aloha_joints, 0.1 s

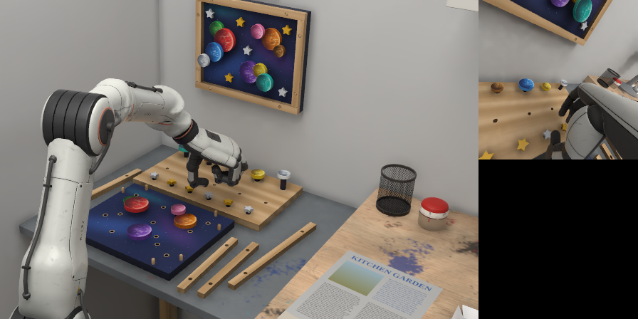R joints -19 21 93 -58 56 74, 728 128 65, 12 8 -99, 73 -68 4, 22, tips 24 36 155, 24 97 156, 9 62 105, -14 57 94, -30 56 84. Torso joints 340. Base. Camera -470 -688 886, 75 47 -46, 55 -84 3
[-0.336, 0.369, 1.616, -1.008, 0.980, 1.296, 0.16, 0.024, 0.036, 0.155, 0.024, 0.097, 0.156, 0.009, 0.062, 0.105, -0.014, 0.057, 0.094, -0.030, 0.056, 0.084, 0.340, 0.000, 0.000, 0.000]

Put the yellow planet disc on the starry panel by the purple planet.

[-0.305, 0.497, 1.436, -1.017, 1.039, 1.273, 0.16, 0.024, 0.036, 0.155, 0.024, 0.097, 0.156, 0.009, 0.062, 0.105, -0.014, 0.057, 0.094, -0.030, 0.056, 0.084, 0.340, 0.000, 0.000, 0.000]
